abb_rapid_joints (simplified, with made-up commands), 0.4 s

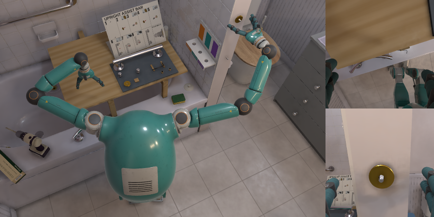R joints 145 118 -75 66 -36 59 -132, 517 -570 1323, 91 42 3, 42 -91 0, 126, tips 0 -74 146, 12 73 147, -12 73 147. L joints 127 99 -70 123 -64 100 -34, 398 292 973, 0 0 -100, 1 -100 0, 126, tips 0 75 145, 12 -74 147, -12 -74 147. Torso joints 340. Base. Camera -623 -63 2329, 52 -5 -85, -6 -100 2
T_ROB_R: MoveAbsJ [145.1,118.1,-75.5,65.8,-36.0,59.4,-131.6], v10, fine, tool0;
T_ROB_R: g_MoveTo 126.1;
T_ROB_R: Set_thumb [0.0,-73.6,145.6];
T_ROB_R: Set_index [11.5,73.4,146.9];
T_ROB_R: Set_middle [-11.5,73.3,146.9];
T_ROB_L: MoveAbsJ [126.9,99.0,-69.5,123.1,-63.7,100.2,-33.6], v10, fine, tool0;
T_ROB_L: g_MoveTo 126.1;
T_ROB_L: Set_thumb [0.0,75.1,145.4];
T_ROB_L: Set_index [11.5,-74.0,146.6];
T_ROB_L: Set_middle [-11.5,-74.0,146.6];
Set_torso [340.0];
Set_base [0.0,0.0,0.0];

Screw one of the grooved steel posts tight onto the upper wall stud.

T_ROB_R: MoveAbsJ [145.4,120.9,-72.5,66.1,-36.5,63.8,-132.3], v100, fine, tool0;
T_ROB_R: g_MoveTo 106.3;
T_ROB_R: Set_thumb [0.0,-60.3,145.2];
T_ROB_R: Set_index [11.5,61.9,146.8];
T_ROB_R: Set_middle [-11.5,61.8,146.8];
Set_base [-0.2,0.0,0.0];
